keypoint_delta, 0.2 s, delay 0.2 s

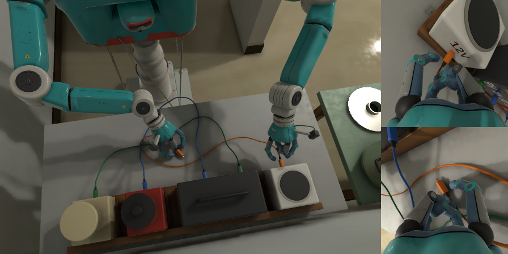R -44 824 206, 45 75 -48, -51 66 54, 0, tips 0 17 97, 22 0 123, 0 -16 71, -22 0 123. L 297 772 172, 13 75 -65, 14 -66 -74, 0, tips 0 -17 97, 21 0 123, 0 17 70, -21 0 123. Base. Camera 840, 0 94 33, 100 -1 0

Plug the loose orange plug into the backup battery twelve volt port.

R495502507500500500500500500t500506488i500500500m500499507r500500500 L500500500501497497499503503t500493488i500500500m500500508r500500500
